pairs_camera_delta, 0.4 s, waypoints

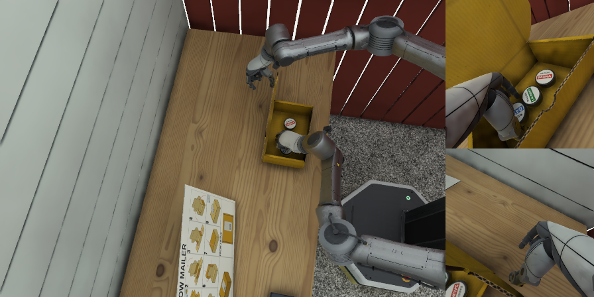R 155 -245 1419, 34 56 76, -92 3 40, 37, tips 13 14 134, 16 87 136, 7 47 80, -11 44 71. L 258 -11 1440, 6 33 94, 84 49 -23, 47, tips 12 -7 133, 16 -93 135, 7 -47 77, -11 -44 68. Base. Camera 1388, -7 -33 -94

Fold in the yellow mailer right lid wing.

R: position x=-2 y=-2 z=+1 rotation rx=-0.1 ry=+0.1 rz=+0.2 grip=-1 thumb thumb_x=+0 thumb_y=+0 thumb_z=+0 index index_x=+0 index_y=+0 index_z=+0 middle middle_x=+0 middle_y=+0 middle_z=-1 ring ring_x=+0 ring_y=+0 ring_z=-1 | L: position x=+1 y=+5 z=+10 rotation rx=+0.0 ry=-0.2 rz=-0.3 grip=-3 thumb thumb_x=+0 thumb_y=-3 thumb_z=+1 index index_x=+0 index_y=+2 index_z=+1 middle middle_x=+0 middle_y=+0 middle_z=+1 ring ring_x=+0 ring_y=+1 ring_z=+2 | base forward=+0 left=+0 turn_left=+0.0
